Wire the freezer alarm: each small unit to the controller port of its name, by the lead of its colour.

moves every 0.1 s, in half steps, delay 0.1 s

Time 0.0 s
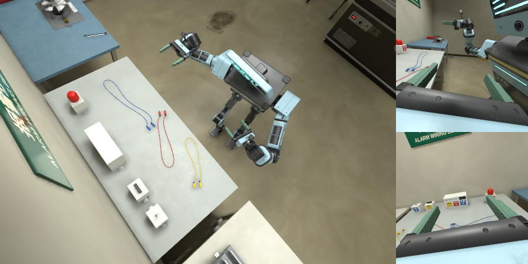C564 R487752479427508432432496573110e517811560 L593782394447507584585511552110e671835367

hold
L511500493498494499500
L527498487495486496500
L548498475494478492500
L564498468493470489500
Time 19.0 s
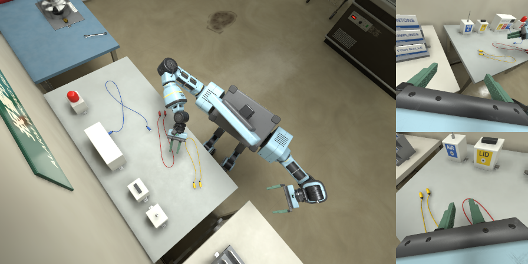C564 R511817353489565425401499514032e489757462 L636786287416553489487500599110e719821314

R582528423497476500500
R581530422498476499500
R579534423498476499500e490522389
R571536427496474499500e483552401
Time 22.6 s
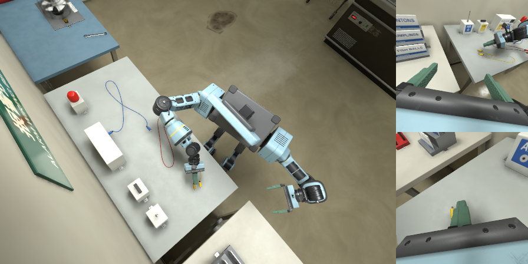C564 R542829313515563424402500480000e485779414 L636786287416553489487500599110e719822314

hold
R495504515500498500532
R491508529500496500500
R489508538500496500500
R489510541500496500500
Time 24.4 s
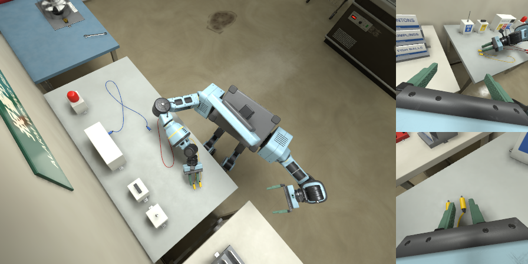C564 R542839313518563424403500476032e484787412 L636787287416553489487500599110e719821315

R500522494e498534496
R500512497e497520500
R500504500
hold
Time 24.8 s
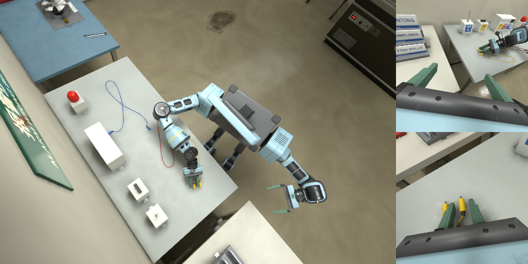C564 R542843312518563424403500476032e484792412 L636787287416553489487500599110e719822315

hold
R500500500500500500468
hold
hold
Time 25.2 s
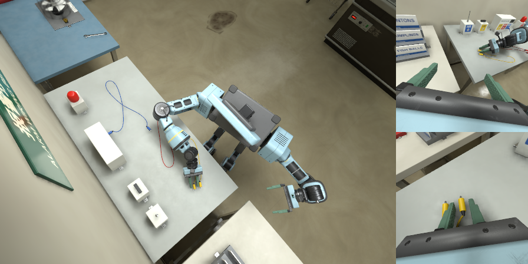C564 R542843312518563424403500476021e484792412 L636786287416553489487500599110e719822315

hold
R500496500
R502474501
R502448501
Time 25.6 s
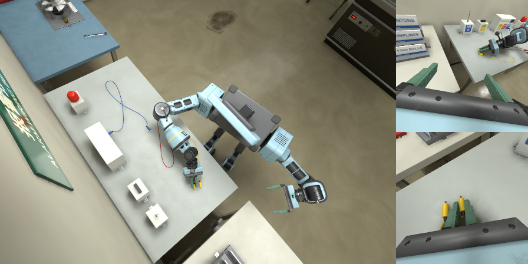C564 R542842312518563424403500476014e484790412 L635787287416553489487500599110e719822315

R500436500
R500440500
R500462500
R500486500
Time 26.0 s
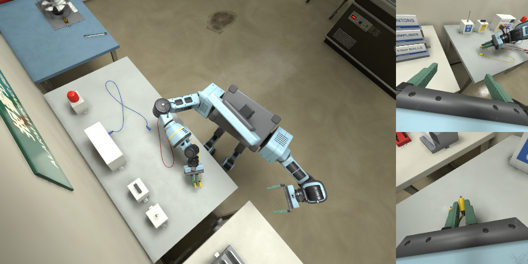C564 R542830312518563424403499476014e485782413 L636786287416553489487500599110e719822315

hold
hold
R477496514500508500500
R450494531500516500500
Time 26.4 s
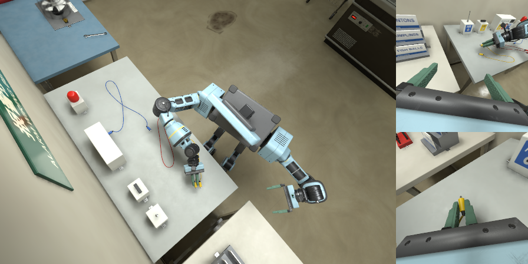C564 R540829313516563424402499478014e484782415 L636787287416553489487500599110e719822315

R424492545500522500500e476510564
R410492552500526500500
R404492557500528500500
R404492560501530498500
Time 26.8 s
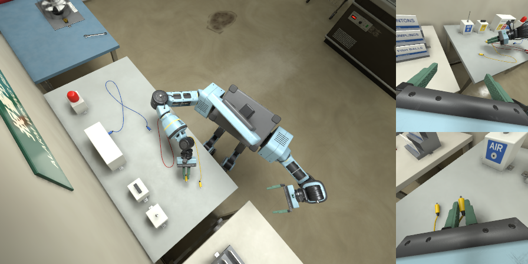C564 R522827323502563422400500496014e479783431 L635787287416553489487500599110e719822315

R404492560501530498500
R405492558500530500500e492512583
R402494558500528500500e497516580
R402496558500528500500e502512578
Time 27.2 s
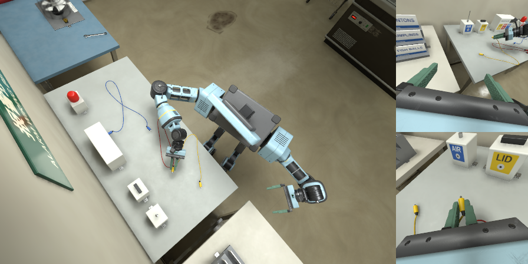C564 R502826336486563423402500518014e478785449 L636787287416553489488500599110e719822315

R404494560500530500500e505512571
R405496561502530501500e507516569
R404498560500530500500
R402502561500530500500
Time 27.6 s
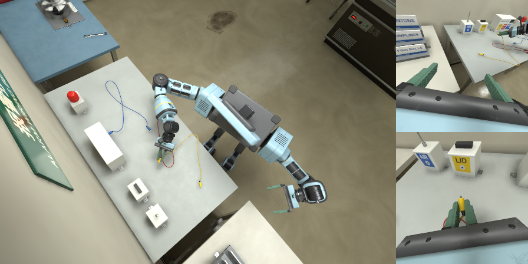C564 R481825349470563428408500539014e479788463 L636787287416553489487500599110e719822314

R402502561500530500500
R404504560500530500500
R401508554500530500500
R400512549500532500500
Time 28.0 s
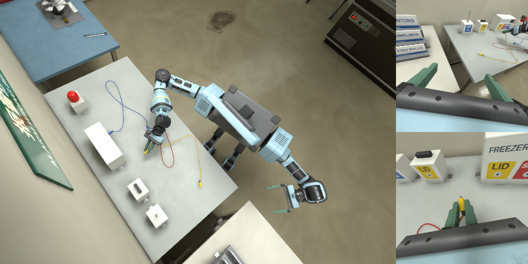C564 R460826362455563437419500558014e482791474 L636786287416553489487500599110e719822314

R403520536500532500500
R411524521500530500500e493508486
R429524502502524501500
R451522492502518501500
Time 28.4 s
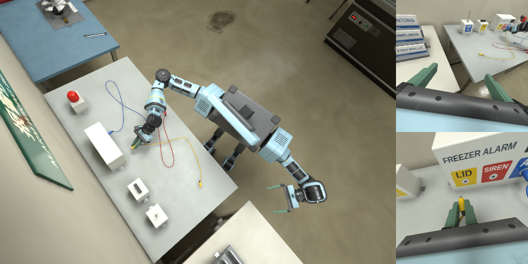C564 R441831367443563448433500574014e481792472 L635787287416553489487500599110e719822314

R478512492
hold
R500500500
hold
R498500499
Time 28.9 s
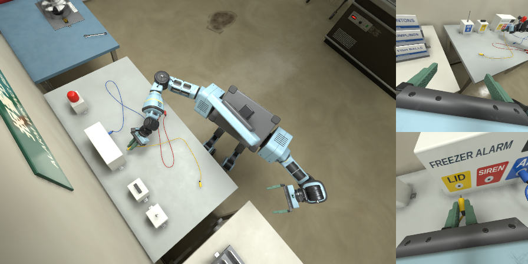C564 R438832366440563450436500577014e480792469 L636786287416553489487500599110e719822314

R489500491
R480498483
R479500482
R482500484498502499500
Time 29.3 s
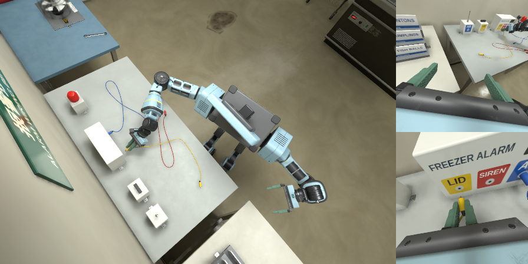C564 R435832363441563450436500577014e480791466 L636786287416553489487500599110e719822314

R485500487
R488498490500500500500
R489500491
R488500490
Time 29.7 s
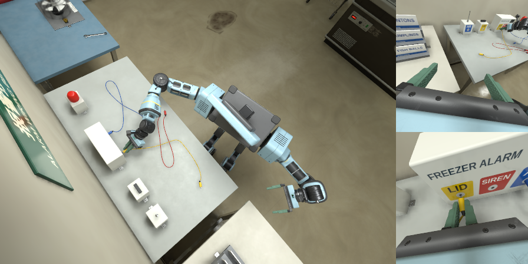C564 R432832361441563450436500577014e479790463 L636787287416553489487500599110e719822314

R488502490
R485502490
R481504486
R479504485
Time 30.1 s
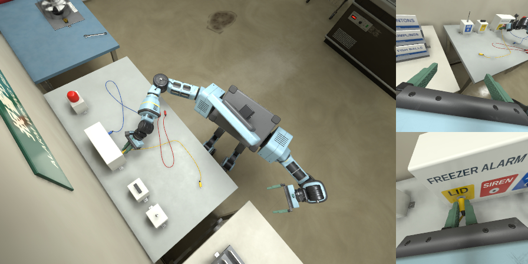C564 R431832359441564451436501577014e479790461 L636786287416553489487500599110e719822314

R482504487
hold
R493500496
R499500502
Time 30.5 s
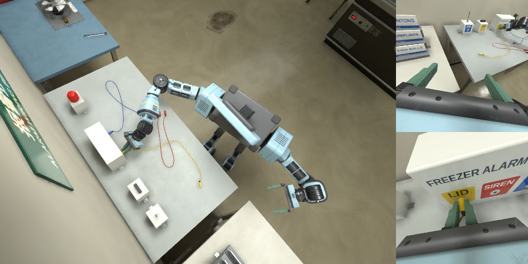C564 R430832359441564451436500577014e478790461 L636786287416553489487500599110e719822314

R502498501
hold
hold
R500498500500500500518
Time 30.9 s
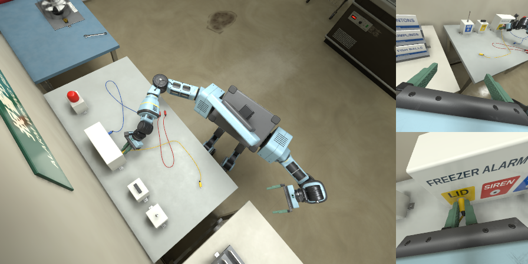C564 R430832359441563450436500577014e478790461 L635786287416553489487500599110e719822314

hold
hold
hold
R503498503
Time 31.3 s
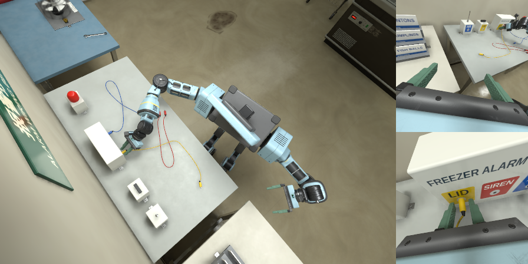C564 R430832359441563450436500577032e479790461 L636786287416553489487500599110e719822314

R512480510500498500500
R524458521500496500500
R544442535500488500500
R554442544500476500500
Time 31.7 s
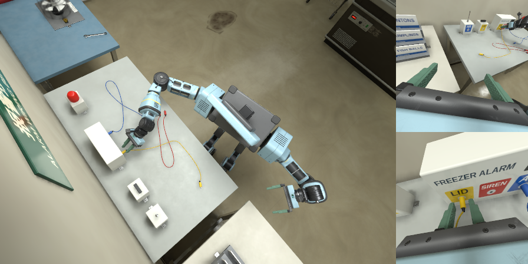C564 R436824363443563448433500574032e480789468 L636787287416553489487500599110e719822314

R546458548500468500500
R532478546501464498500
R522490545501462498500
R515494544501462498500
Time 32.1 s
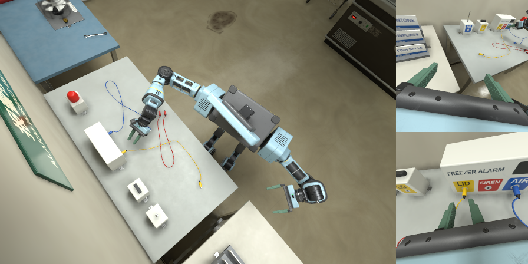C564 R444818374460564434415501552032e486793483 L636787287416553489487500599110e719822314

R509498545503462500500
R507500543502462501500
R506502545500462500500
R506502545501462498500
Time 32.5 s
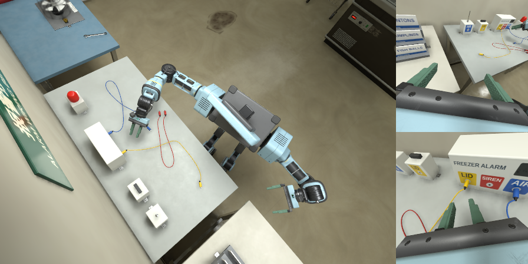C564 R445818383477564427405500530032e490798491 L636786287416553489487500599110e719822314

R506504545503462500500
R506506545503462500500
R506508545502462501500
R506510545502462501500e505500510
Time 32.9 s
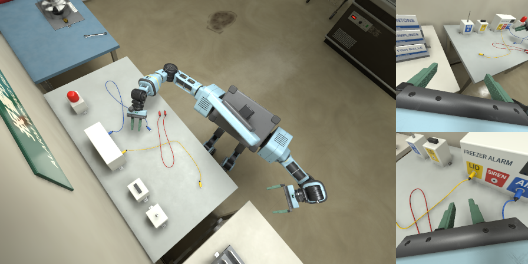C564 R446818393498565424400500503032e493800494 L636786287416553489487500599110e719822314

R508512546502462501500e500496506
R508512546503462500500
R506514548503462500500
R508514546502462501500
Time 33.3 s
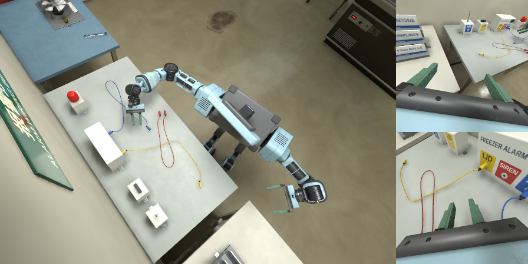C564 R448821403519566427403500475032e493800495 L636787287416553489487500599110e719822315

R508518546502462501500
R507518543502462501500
R510520538502464501500
R512524532503464500500
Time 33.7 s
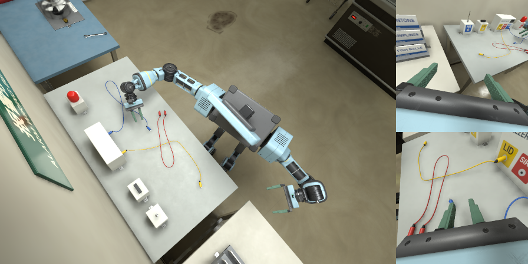C564 R450825412538566435414499449032e491798492 L636786287416553489487500599110e719822315

R514526523503464500500
R517528514500468500500
R516526506500474500500
R513522500502480501500
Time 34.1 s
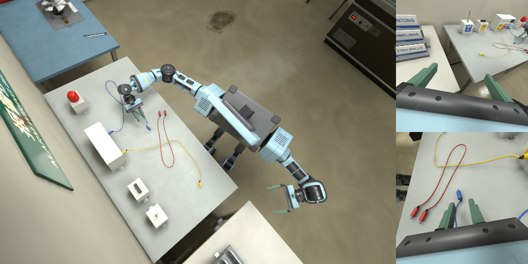C564 R453830416552566446428500431032e489797488 L636786287416553489487500599110e719822314

R508510497
hold
R500500500
hold
R503502497
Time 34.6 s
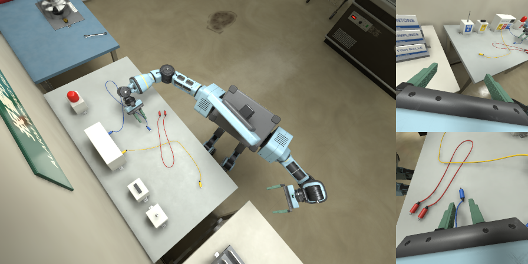C564 R454832415554567449431500428032e488796487 L636786287416553489487500599110e719822314

R518514482500498500500
R534526466
R541530461
R538530465
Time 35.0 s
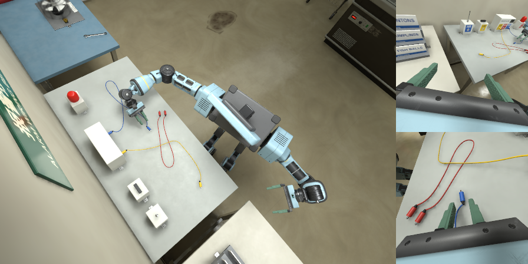C564 R459835410554567449432500427032e488797488 L636786287416553489487500599110e719822315

R525530477
R512528489
R503520497
R500512500
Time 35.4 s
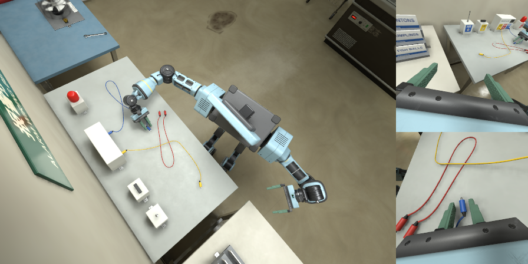C564 R464842406554567449432500427032e488798488 L635786287416553489487500599110e719822314

hold
R500502500
R500500500500500500468
hold
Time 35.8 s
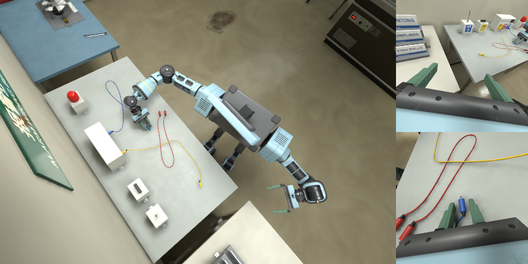C564 R464842406554567449432500427032e488798488 L636786287416553489487500599110e719822314

hold
hold
R500496500
R500474500
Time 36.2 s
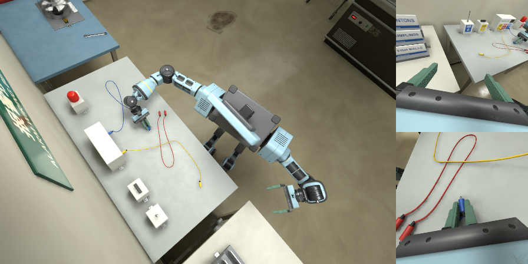C564 R464842406554567449432500427013e488798488 L636786287416553489487500599110e719822314

R500450500
R500436500
R500440500
R500462500
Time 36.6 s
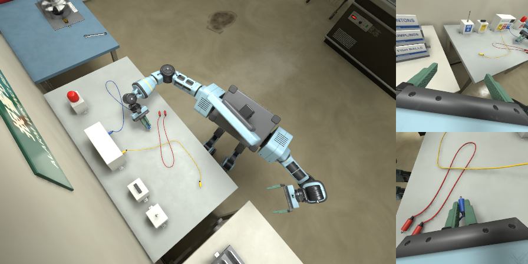C564 R464832406554567449432500427013e489797488 L636786287416553489487500599110e719822314

hold
hold
hold
B500501500
B501504500
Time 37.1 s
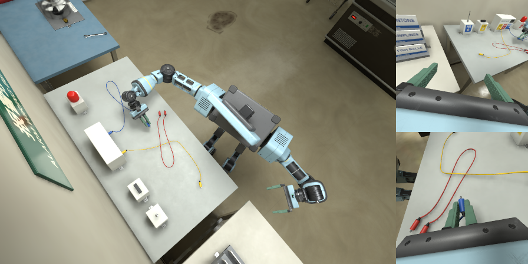C564 R464829406554567449432500427013e489796488 L636786287416553489487500599110e719822314

B502509500
B503515500
B504520500
B505524500
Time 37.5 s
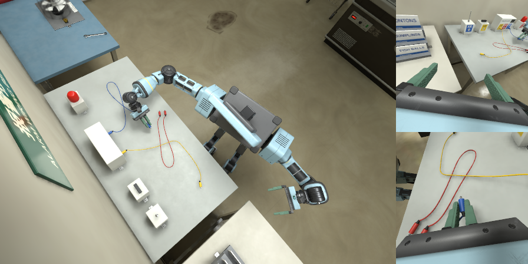C564 R467829403554567449432500427013e492796484 L638786283416553489487500599110e723822310

B506527500
B507531500
B507533500
B508535500
